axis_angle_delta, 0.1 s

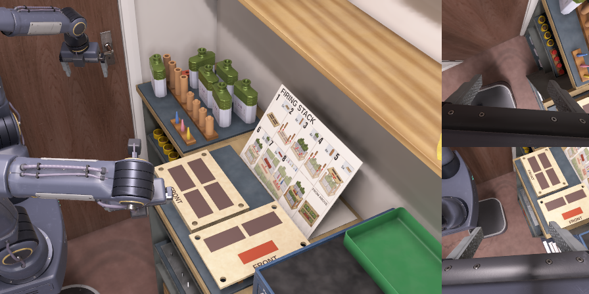R 348 -342 439, 10 54 -84, 98 -18 0, 110. L 359 393 300, 10 24 -96, 92 -38 0, 110. Base. Camera 221 -1120 1300, 28 69 -67, 93 -36 1

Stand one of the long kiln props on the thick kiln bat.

right position: 0.1 0.3 0.1; rotation: -0.80 0.30 -0.52 0.2
left position: 0.1 0.3 -0.1; rotation: -0.92 0.39 0.09 0.2
base: 1.3 3.6 -4.2
